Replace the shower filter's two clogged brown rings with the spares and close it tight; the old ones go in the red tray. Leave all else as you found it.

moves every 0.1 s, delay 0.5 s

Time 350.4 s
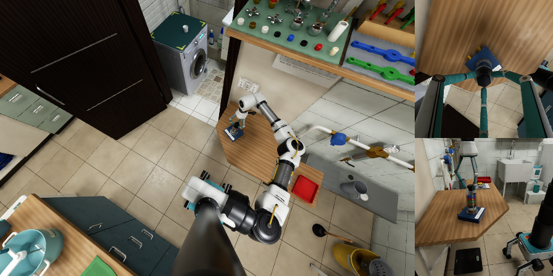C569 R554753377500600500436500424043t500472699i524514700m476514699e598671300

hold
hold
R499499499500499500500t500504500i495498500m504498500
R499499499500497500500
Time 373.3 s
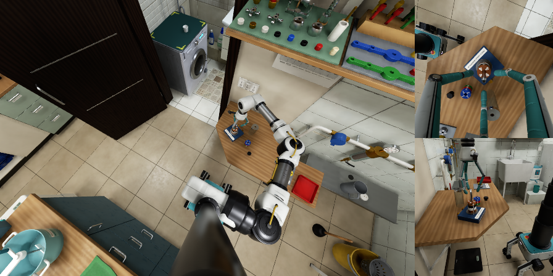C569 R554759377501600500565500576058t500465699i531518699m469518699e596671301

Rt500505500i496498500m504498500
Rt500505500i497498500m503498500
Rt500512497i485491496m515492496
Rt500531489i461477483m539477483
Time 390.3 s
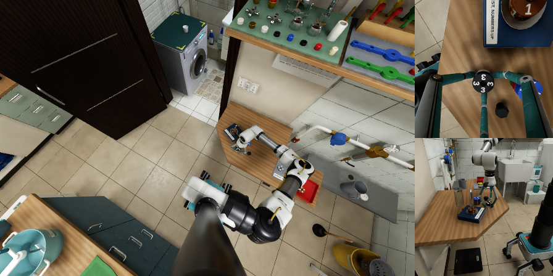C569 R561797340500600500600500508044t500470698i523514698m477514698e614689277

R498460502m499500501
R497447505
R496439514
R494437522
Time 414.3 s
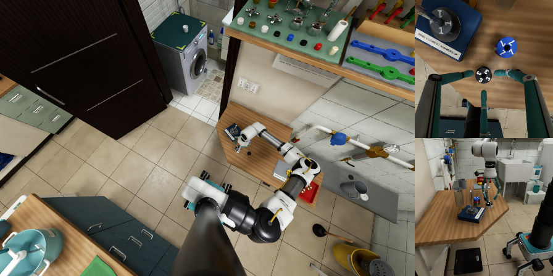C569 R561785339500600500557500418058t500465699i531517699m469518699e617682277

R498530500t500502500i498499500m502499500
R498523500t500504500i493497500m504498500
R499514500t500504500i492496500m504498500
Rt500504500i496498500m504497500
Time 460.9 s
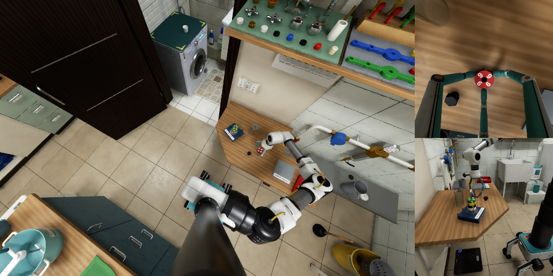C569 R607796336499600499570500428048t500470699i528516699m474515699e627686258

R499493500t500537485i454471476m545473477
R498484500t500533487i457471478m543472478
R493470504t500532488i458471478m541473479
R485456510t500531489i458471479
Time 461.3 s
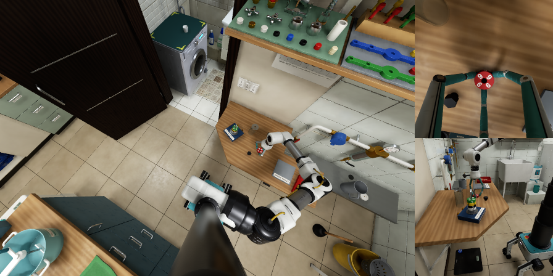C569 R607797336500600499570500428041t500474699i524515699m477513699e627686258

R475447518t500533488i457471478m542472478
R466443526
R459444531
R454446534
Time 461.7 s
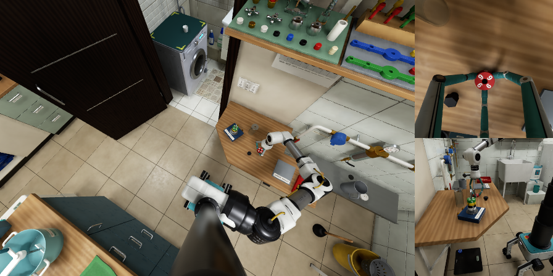C569 R607795336500600499570499428038t500476697i522516699m479515698e627685258

R452449536i457470477
R450452537
R449455538
R448457539
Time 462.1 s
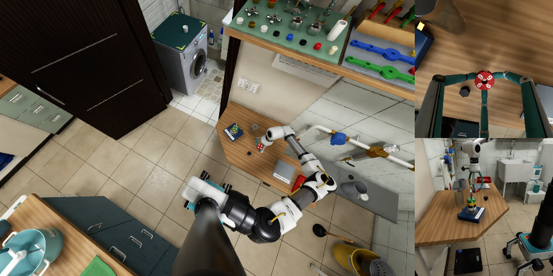C569 R601781341500600500570500428038t500476697i522515699m479514698e627680261

R446460540
R445463541i457469477m543472478
R444469541
R445477540
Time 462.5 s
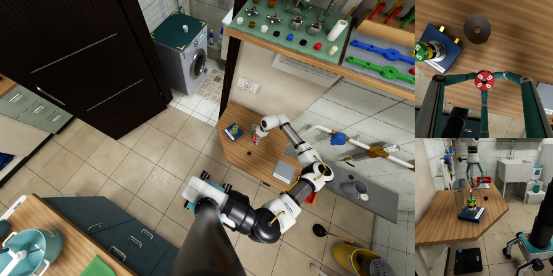C569 R587765352500600499570499428038t500476697i522515699m479514698e623674273

R453489535
R465503526501500500500
R478510516t500535487i456469476m543471477
R489510507
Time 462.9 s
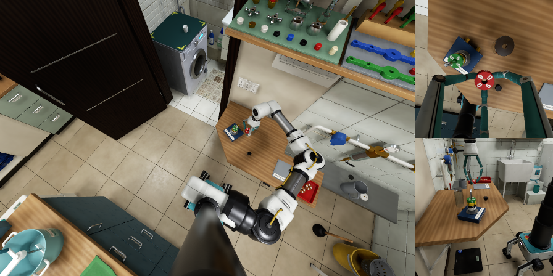C569 R571753364500600499570499428038t500476697i522515699m479514698e613670287

hold
hold
hold
hold
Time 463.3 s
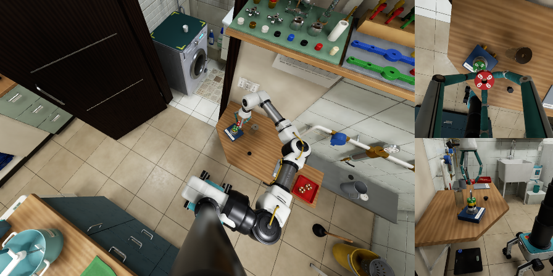C569 R557748375500600499570499428038t500475697i523514699m479514698e600668299

Ri455469475m543470476
hold
R498501499
R498504498t500537486i454468474m545470475
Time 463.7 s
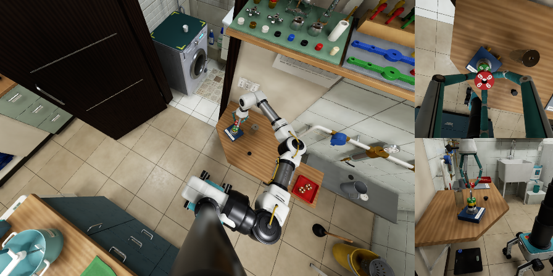C569 R554750377500600500570500428038t500475697i523514699m479514698e598669300

R498508498t500539485i453467473m547469473
R498511499i452467472
R498514500
R498516500
R498522499
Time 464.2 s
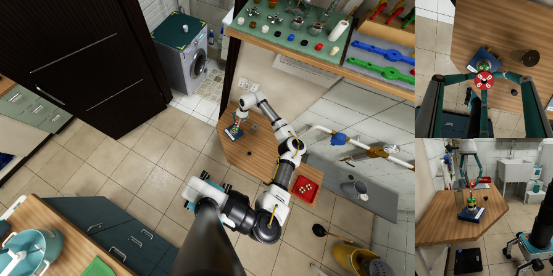C569 R554751377500600500570500428038t500475697i523514698m479513698e598669300

R499527499t500538486i453466473
R499530499
R499529500t500529490i463474482m536475482
R498522499t500510497i487491496m513491496
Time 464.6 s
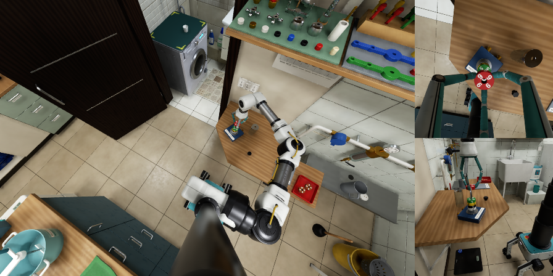C569 R554754377500600500570500428038t500475697i523514698m479513698e597671300

R498514500t500500499i500501500m499500500
Rt500499500i501501500m499501500
Rt500499500i501501500m499501500
Rt500499500i501501500m499501500
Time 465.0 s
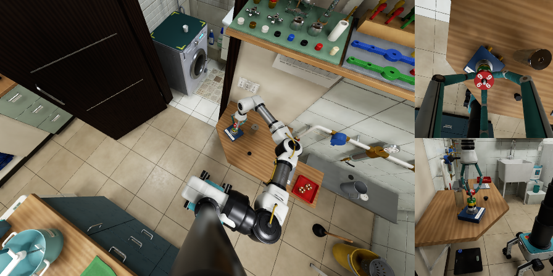C569 R554762377500600500570500428038t500475698i523514698m479513698e596675300

R499499499t500495500i505502500m494503500
Rt500493501i506503500m493503500
Ri505502501m494502501
hold
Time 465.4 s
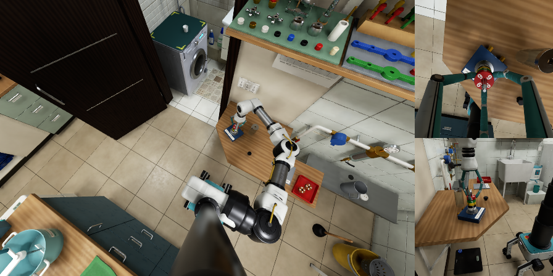C569 R554768377500600500570500428043t500473697i525515699m477514699e595678300

Rt500499501
R499499499
hold
hold
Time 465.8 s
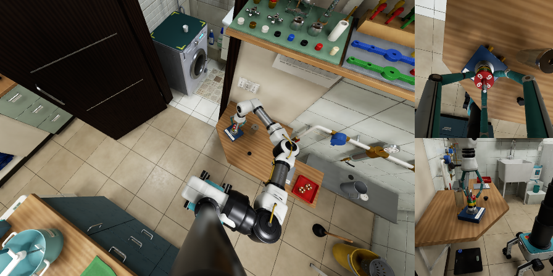C569 R554768377500600500570500428053t500467698i529517699m472517699e595678300

R499487499
R499473499
R501454496500504500500
R504443490500508500500
R513441477500513500500
R521447463500517500500
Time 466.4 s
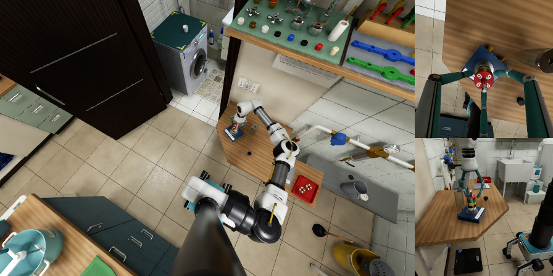C569 R554768377500600500570500428059t500464699i531518700m469518700e595678300

R530458450499519500500
R534468442499520500500
R537478437499521500500e550488448
R538484435499521500500
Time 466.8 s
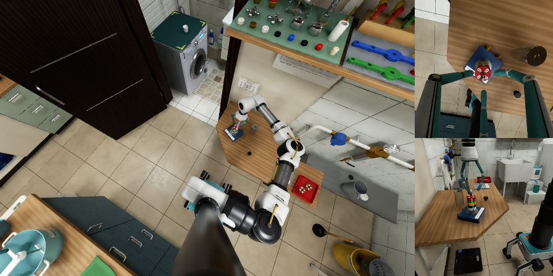C569 R555755375500600500566500425059t500464699i531518700m469518700e598673299

R538490434499521500500
R538494434499520500500
R538497434499520500500
R538499434499520500500
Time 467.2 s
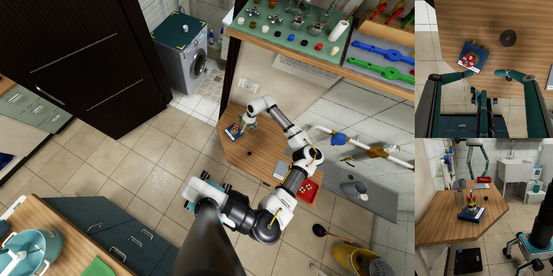C569 R564742361500600501550500413059t500464699i531518700m469518700e612666289

R538501433499521500500
R538503434499521500500
R538504434499521500500
R538506434499520500500
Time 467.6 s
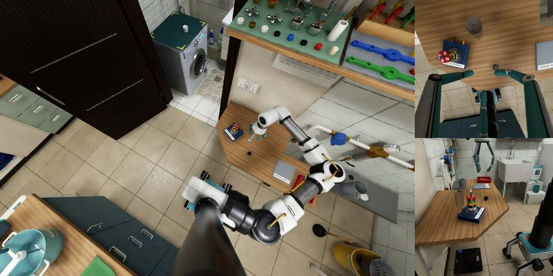C569 R576739341500600501529501404059t500464699i531518700m469518700e626663271

R538507434499520500500
R538508434499520500500
R537509434499520500500
R537510434499520500500
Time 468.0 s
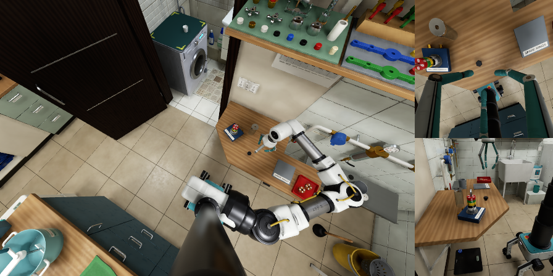C569 R589739320500600501507501400059t500464699i531518700m469518700e636663249

R537511435500521500500
R538512435500521499500
R538514435500521499500
R538515435499520499500
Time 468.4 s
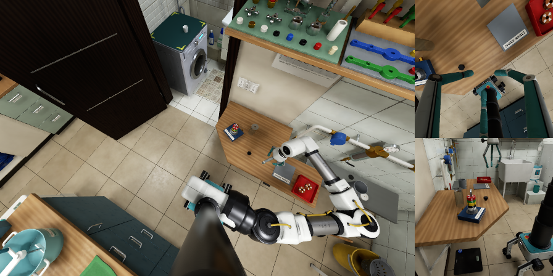C569 R601742300500600500485500401059t500464699i531518700m469518700e639662224

R537517436499520500500
R537517436499520500500
R537520437500520500500e470484447
R535522440500519500500
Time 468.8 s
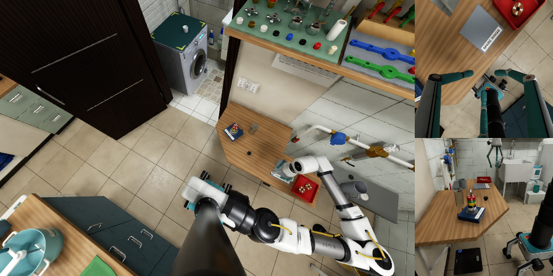C569 R613746280500600500463500407059t500464699i531518700m469518700e636659198

R528522451500517499500
R520521463500513499500
R511514478500508499500
hold
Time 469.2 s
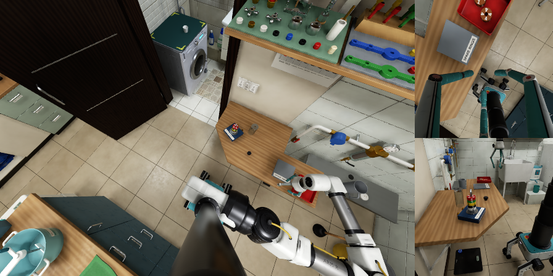C569 R625752260500600500443500418059t500464699i531518700m469518700e628653178

R501502497500502500500
hold
hold
hold
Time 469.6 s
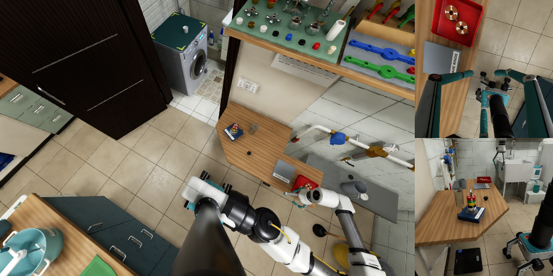C569 R634759245500600500430500429059t500464699i531518700m469518700e620650166

hold
hold
R498498501
hold
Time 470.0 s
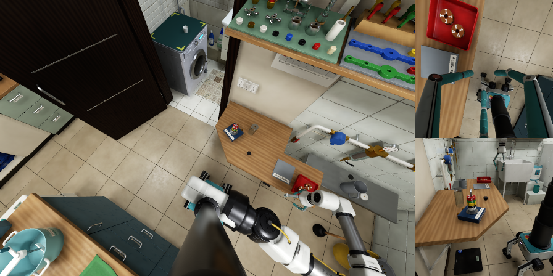C569 R635761244500600500428500431059t500464699i531518700m469518700e619649165

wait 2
R499503493500506500500
R499508486500513500500
R498513478500519500500
R498516475500522500500
R498517474500524500500
R498517474500524499500
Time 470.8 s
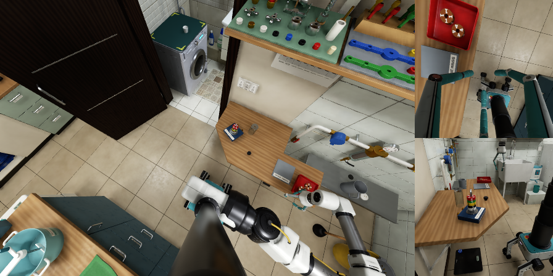C569 R635761244500600500428500431059t500464699i531518700m469518700e619649165

R498518474500524500500e491499490
R498519474500524500500
R498520475500524500500
R498521475500524500500
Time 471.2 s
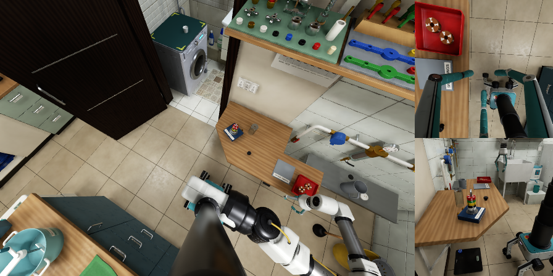C569 R635765238500600500416500446059t500464699i531518700m469518700e617648163

R498522474500524500500
R498522474500524500500
R498524474500524500500
R498525475500524500500
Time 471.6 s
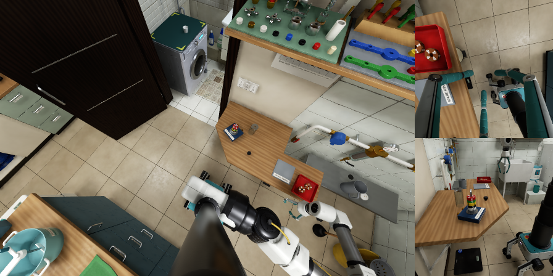C569 R635771230500600500405500470059t500464699i531518700m469518700e615647160

R498528475499524499500e501505500
R498530475499524499500
R498534475500524499500
R498538475500523500500
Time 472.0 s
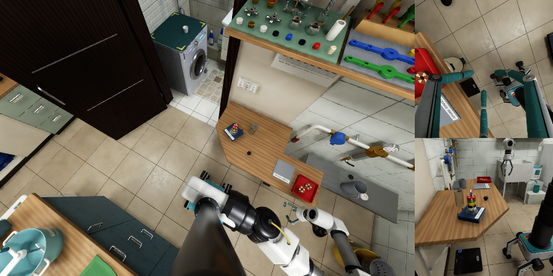C569 R635778222500600500400500496059t500464699i531518700m469518700e613646158

R499543476500522500500
R499548478500520500500e525515531
R499552483500516500500e531519539
R499554488500512499500e533525546
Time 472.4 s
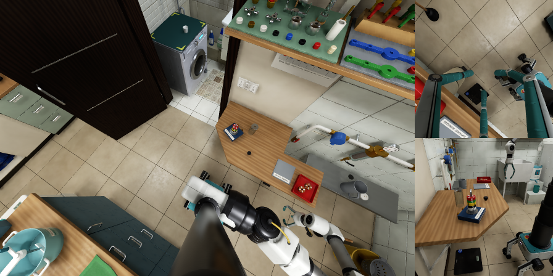C569 R635787214500600500403500522059t500464699i531518700m469518700e613647158

R498549494
R498540497
R497525499
R497513500
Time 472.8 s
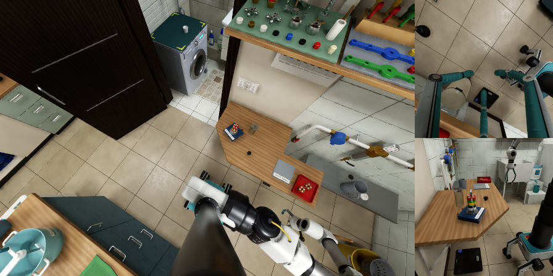C569 R635801206500600500411500545059t500464699i531518700m469518700e618650163

hold
hold
R497498501
hold
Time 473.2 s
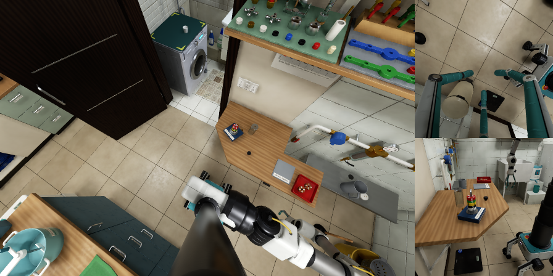C569 R635817203500600500414500552059t500464699i531518700m469518700e626658176

hold
hold
R495497502
hold
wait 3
